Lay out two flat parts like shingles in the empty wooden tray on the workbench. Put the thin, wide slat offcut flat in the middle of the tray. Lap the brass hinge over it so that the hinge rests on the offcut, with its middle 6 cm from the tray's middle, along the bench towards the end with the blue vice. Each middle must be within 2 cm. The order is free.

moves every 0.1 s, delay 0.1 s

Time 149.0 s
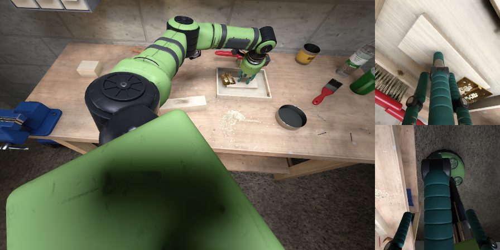C562 R594569251500600500553500415102e600519182 L568631382509597524466525409034e495564353

hold
hold
hold
hold
hold
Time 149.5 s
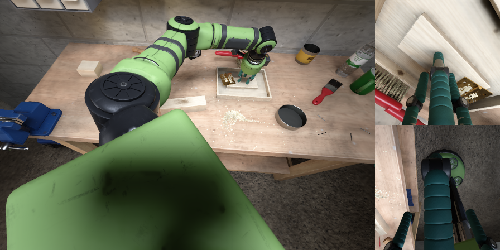C562 R594569251500600500553500415102e600519182 L568631382509597524466525409034e495564353

hold
hold
hold
hold
hold
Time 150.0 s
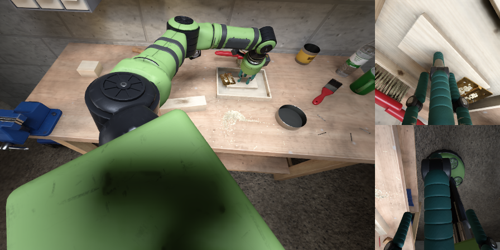C562 R594569251500600500553500415102e600519182 L568631382509597524466525409034e495564353

hold
hold
hold
hold
hold
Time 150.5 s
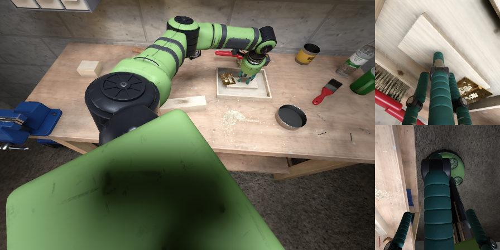C562 R594569251500600500553500415102e600519182 L568631382509597524466525409034e495564353

L495498500498500502500
L488491500496500503540
L474488502492499507540
L460488504488499511540e487489505
L449494504484499514540e487492504
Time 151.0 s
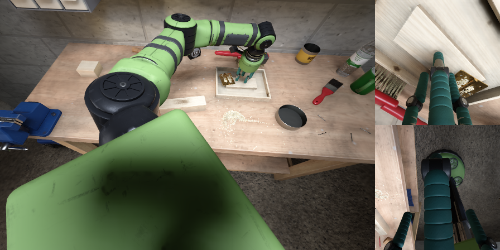C562 R593570251500600500553500415102e600519182 L564629381506598520466521408034e493563354

L446499504482499515540e489494503
L453501504485499513540
L463502503489499510540
L477501502494500506500
hold
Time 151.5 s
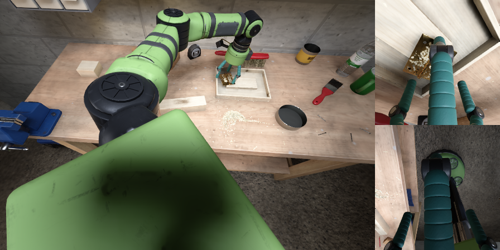C562 R594569251500600500553500415102e600519182 L544628383487599499466494406088e489561355

L496500500499500501500
hold
hold
hold
hold
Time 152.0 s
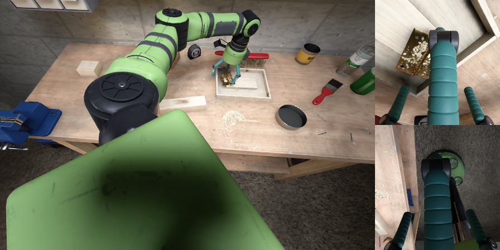C562 R594569251500600500553500415102e600519182 L542628383486599497466492406102e488561355

hold
hold
hold
hold
hold
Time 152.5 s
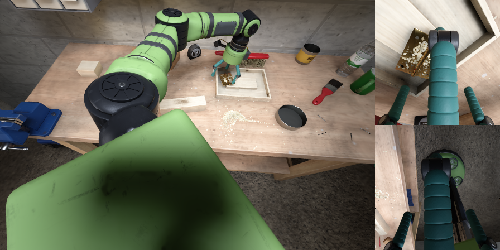C562 R594569251500600500553500415102e600519182 L542628383486599497466492406102e488561355

hold
hold
hold
hold
hold
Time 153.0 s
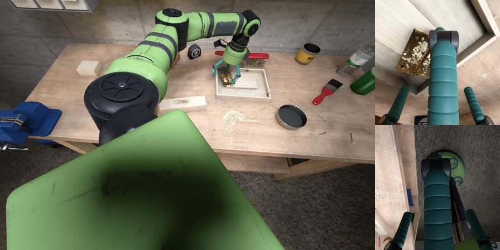C562 R594569251500600500553500415102e600519182 L542628383486599497466492406102e488561355

hold
hold
hold
hold
hold
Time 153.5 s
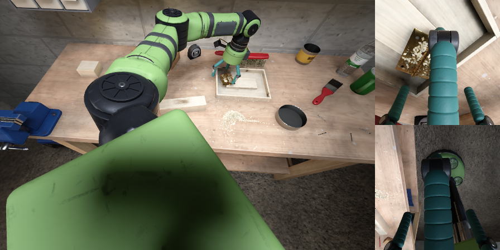C562 R594569251500600500553500415102e600519182 L542628383486599497466492406102e488561355

hold
hold
hold
hold
hold
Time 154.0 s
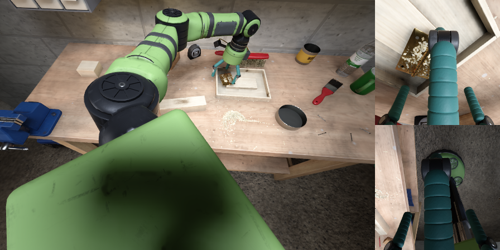C562 R594569251500600500553500415102e600519182 L542628383486599497466492406102e488561355

hold
hold
hold
hold
hold
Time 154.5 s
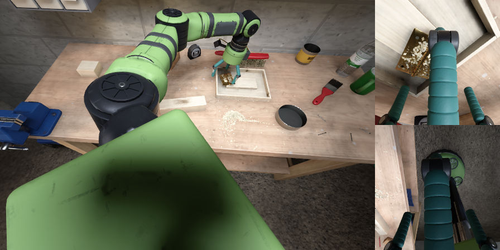C562 R594569251500600500553500415102e600519182 L542628383486599497466492406102e488561355

hold
hold
hold
hold
hold
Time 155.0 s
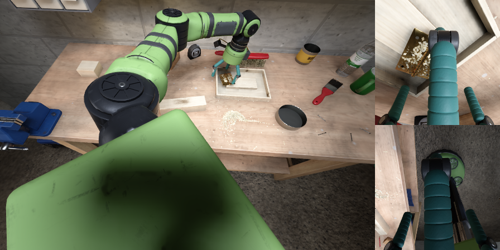C562 R594569251500600500553500415102e600519182 L542628383486599497466492406102e488561355

hold
hold
hold
hold
hold
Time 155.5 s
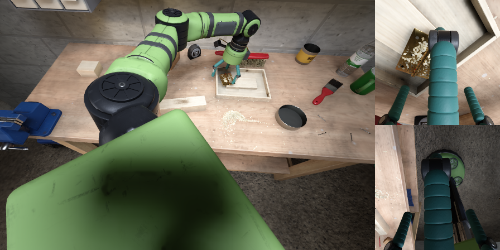C562 R594569251500600500553500415102e600519182 L542628383486599497466492406102e488561355

hold
hold
hold
hold
hold
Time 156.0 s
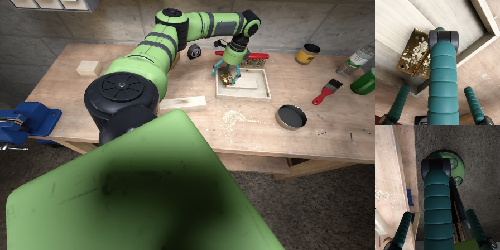C562 R594569251500600500553500415102e600519182 L542628383486599497466492406102e488561355

hold
hold
hold
hold
hold
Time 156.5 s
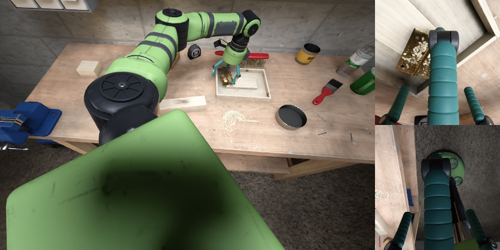C562 R594569251500600500553500415102e600519182 L542628383486599497466492406102e488561355

hold
hold
hold
hold
hold
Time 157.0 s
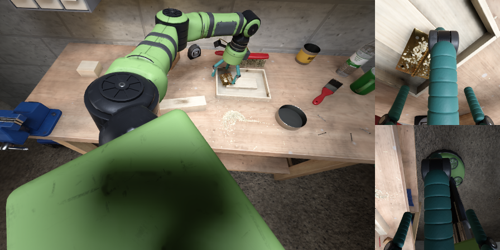C562 R594569251500600500553500415102e600519182 L542628383486599497466492406102e488561355

hold
hold
hold
hold
hold
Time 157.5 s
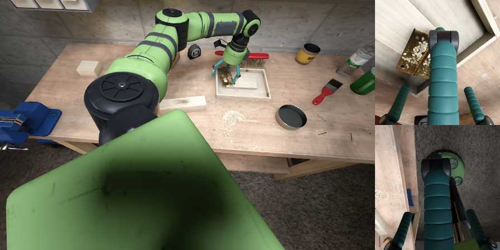C562 R594569251500600500553500415102e600519182 L542628383486599497466492406102e488561355

hold
hold
hold
hold
hold
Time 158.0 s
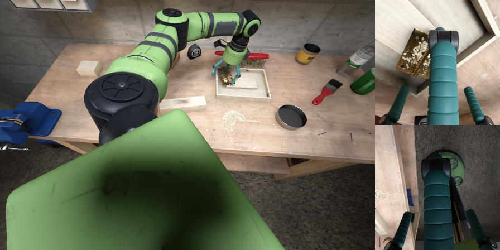C562 R594569251500600500553500415102e600519182 L542628383486599497466492406102e488561355

hold
hold
hold
hold
hold
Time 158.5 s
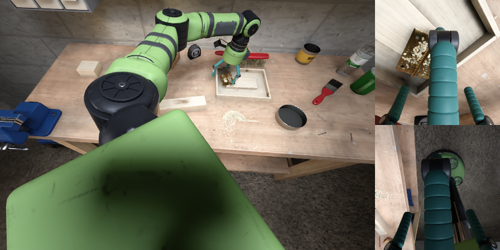C562 R594569251500600500553500415102e600519182 L542628383486599497466492406102e488561355

hold
hold
hold
hold
hold
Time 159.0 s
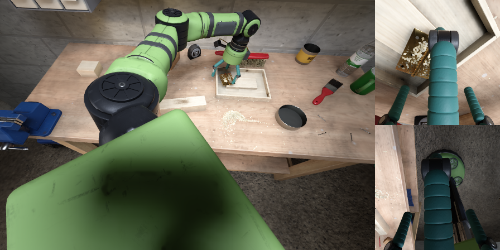C562 R594569251500600500553500415102e600519182 L542628383486599497466492406102e488561355

hold
hold
hold
hold
hold
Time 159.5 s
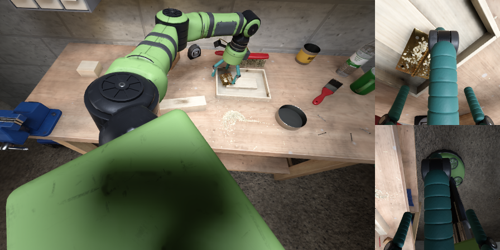C562 R594569251500600500553500415102e600519182 L542628383486599497466492406102e488561355

hold
L499505501
L497509501501500499500
L497512501
L498511501
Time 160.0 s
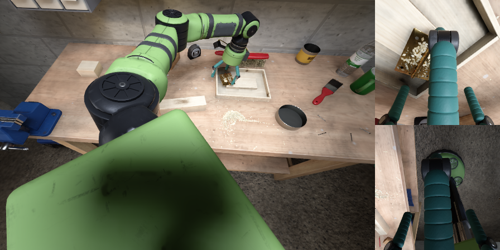C562 R594569251500600500553500415102e600519182 L542629383486599498466493406102e488562355

L499508500
L500506500
hold
hold
hold
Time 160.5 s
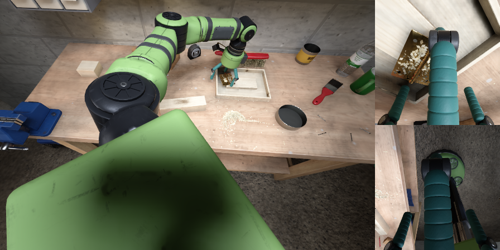C562 R594569251500600500553500415102e600519182 L542632383486599498466493406102e487563355

L500500500500500500474
hold
hold
hold
hold
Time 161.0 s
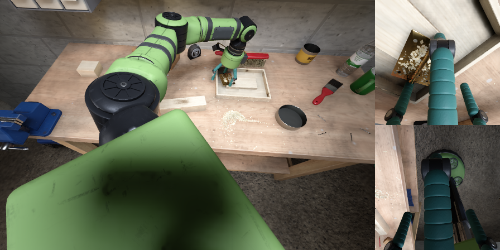C562 R594569251500600500553500415102e600519182 L542632383487599498466494406088e487563355

hold
hold
hold
hold
hold
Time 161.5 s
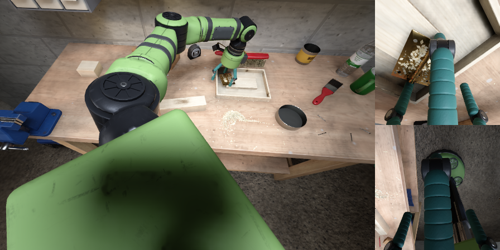C562 R594569251500600500553500415102e600519182 L542632383487599498466494406088e487563355

hold
hold
hold
hold
hold
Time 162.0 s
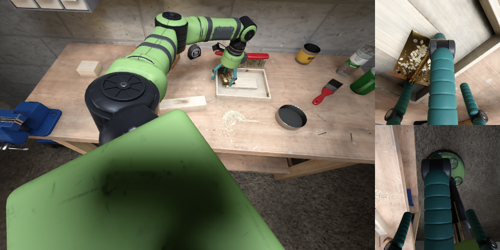C562 R594569251500600500553500415102e600519182 L542632383487599498466493406088e487563355

hold
hold
hold
hold
hold
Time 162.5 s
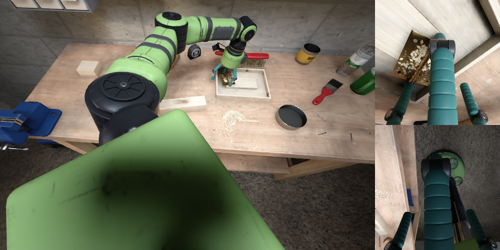C562 R594569251500600500553500415102e600519182 L542632383487599498466493406088e487563355

hold
hold
hold
L501496499500497500500
L501492498500493500500
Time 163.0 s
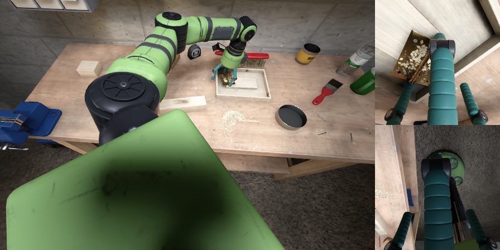C562 R594569251500600500553500415102e600519182 L542632383487599498466493406088e487563355

L503491495500487500500
L503493493500482500500
L504497492500479500500
L504500491500478500500
L504504493500481500500
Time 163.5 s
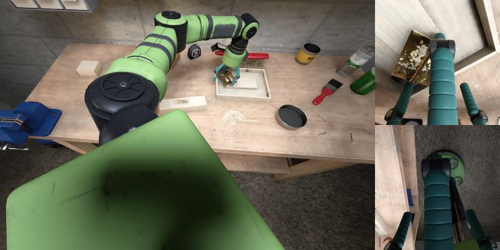C562 R594569251500600500553500415102e600519182 L543630381487599495486494401088e487562355

L503506495499484500500
L502507497
L501506498
hold
L500501500
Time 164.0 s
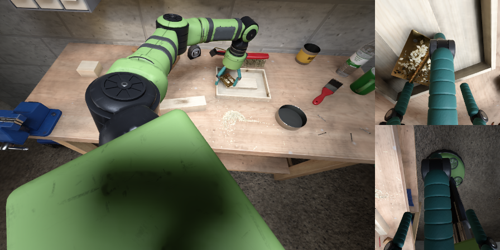C562 R593569251500600500553500415102e600519182 L544632379488599492503493400088e488564355

hold
L500500500500500500500
hold
hold
hold
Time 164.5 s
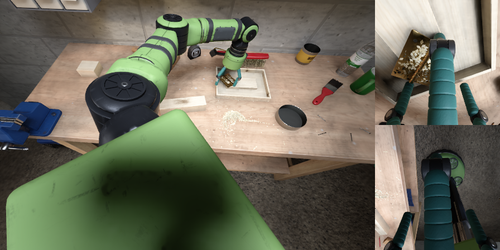C562 R594569251500600500553500415102e600519182 L544632379488599493503493400088e488564355

hold
hold
hold
hold
hold
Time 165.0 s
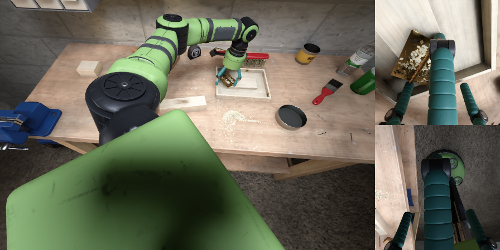C562 R594569251500600500553500415102e600519182 L544632379488599493503493400088e488564355

hold
hold
hold
hold
hold
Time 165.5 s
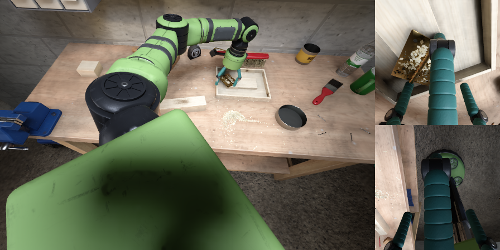C562 R594569251500600500553500415102e600519182 L544632379488599493503493400088e488564355

hold
hold
hold
hold
hold
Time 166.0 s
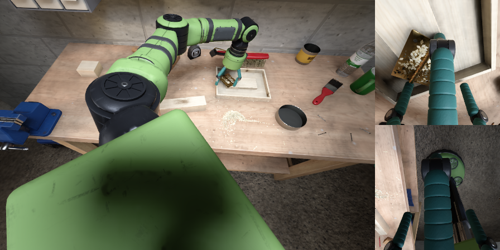C562 R594569251500600500553500415102e600519182 L544632379488599493503493400088e488564355

hold
hold
hold
hold
hold
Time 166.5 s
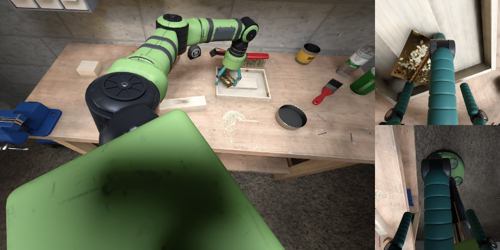C562 R594569251500600500553500415102e600519182 L544632379488599493503493400088e488564355

hold
hold
hold
hold
hold
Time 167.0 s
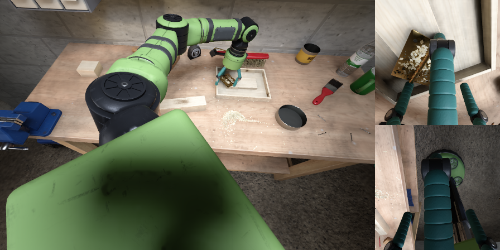C562 R594569251500600500553500415102e600519182 L544632379488599493503493400088e488564355

hold
hold
hold
hold
hold
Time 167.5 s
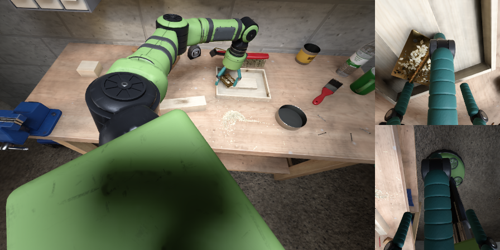C562 R594569251500600500553500415102e600519182 L544632379488599493503493400088e488564355

hold
hold
hold
hold
hold
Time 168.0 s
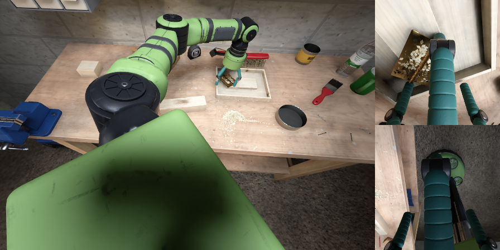C562 R594569251500600500553500415102e600519182 L544632379488599493503493400088e488564355

hold
hold
hold
hold
hold
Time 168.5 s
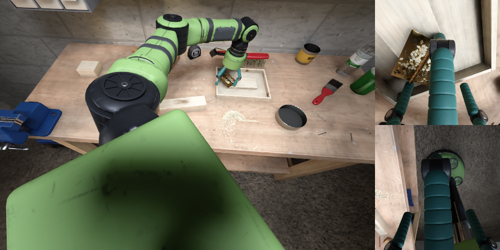C562 R594569251500600500553500415102e600519182 L544632379488599493503493400088e488564355

L500501500500500500514
hold
hold
hold
L500498500
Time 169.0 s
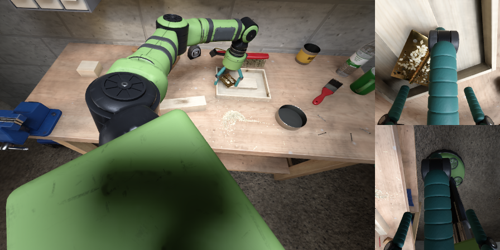C562 R594569251500600500553500415102e600519182 L544632379488599493503493400102e488564355

L500491500
L499480499
L496466495
L492456490e483480505
L487451481e475479505
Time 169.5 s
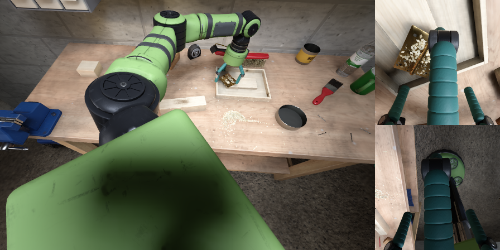C562 R594570251500600500553500415102e600519182 L543626379488599493503493400102e486562355

L482452475e473478505
L479456470e470483503
L479462471
L483471476
L487480482
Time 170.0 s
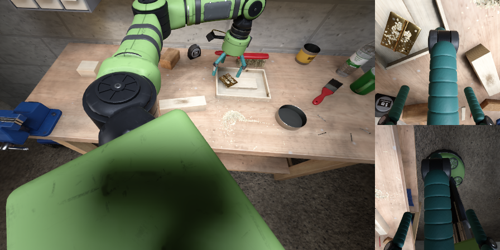C562 R594569251500600500553500415102e600519182 L536607369489599493503494400102e476554357

hold
L497495495
hold
hold
hold
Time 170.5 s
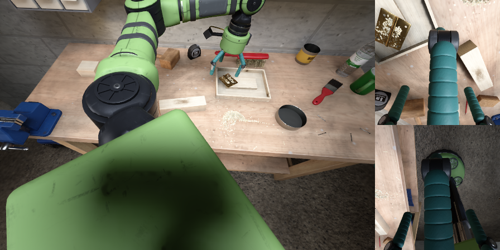C562 R593570251500600500553500415102e600519182 L534604365488599493503493400102e472553357

hold
hold
hold
hold
hold
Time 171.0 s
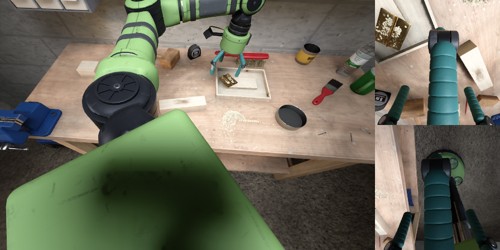C562 R594570251500600500553500415102e600519182 L534604365488599493503493400102e472553357

hold
hold
hold
hold
hold
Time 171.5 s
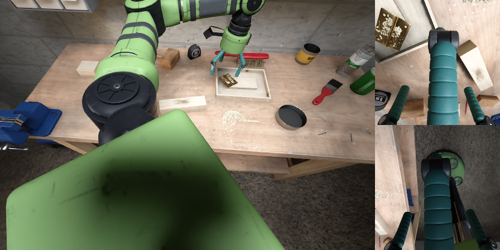C562 R594570251500600500553500415102e600519182 L534604365488599493503493400102e472553357

hold
hold
hold
hold
hold
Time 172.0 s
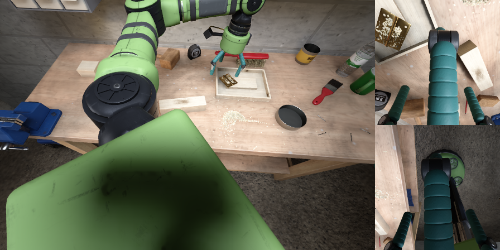C562 R594570251500600500553500415102e600519182 L534604365488599493503493400102e472553357

hold
hold
hold
hold
hold
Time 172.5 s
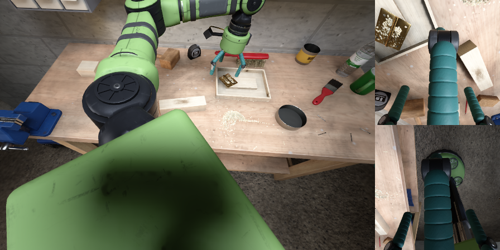C562 R594570251500600500553500415102e600519182 L534604365488599493503493400102e472553357

hold
hold
hold
hold
hold
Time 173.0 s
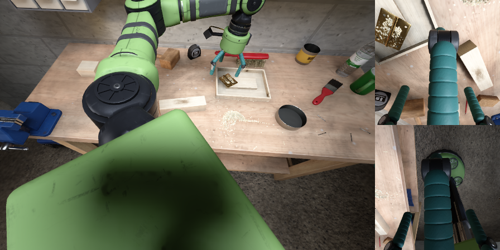C562 R594570251500600500553500415102e600519182 L534604365488599493503493400102e472553357

hold
hold
hold
hold
hold
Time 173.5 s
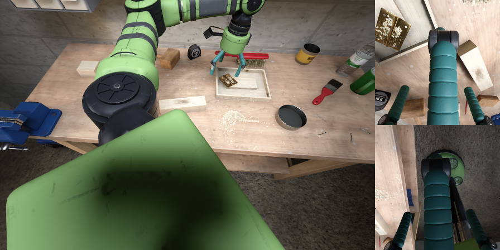C562 R594570251500600500553500415102e600519182 L534604365488599493503493400102e472553357

hold
hold
hold
hold
hold
